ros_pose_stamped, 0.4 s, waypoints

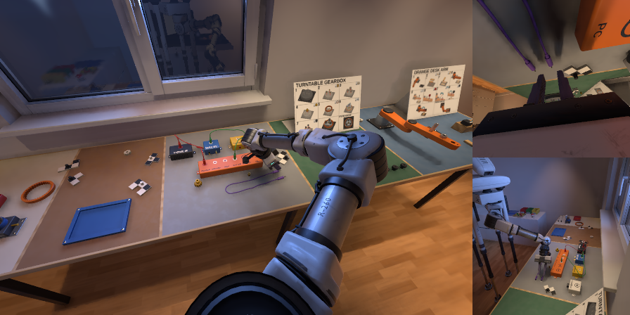R 842 -66 812, 28 -52 -81, 88 48 0, 24. Base. Head 10 44. Camera 251 14 1410, 71 12 -69, 17 -98 0
pose: {position: {x: 0.8424, y: -0.0658, z: 0.8124}, orientation: {x: 0.484, y: 0.819, z: -0.158, w: 0.265}}
gripper: {position: 0.0244}
base: {forward: 0.0000, left: 0.0000, turn_left: 0.000}
head: {pan: 0.174, tilt: 0.768}

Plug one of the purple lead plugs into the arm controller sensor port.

pose: {position: {x: 0.8431, y: -0.0639, z: 0.7716}, orientation: {x: 0.476, y: 0.823, z: -0.156, w: 0.266}}
gripper: {position: 0.0245}
head: {pan: 0.176, tilt: 0.769}
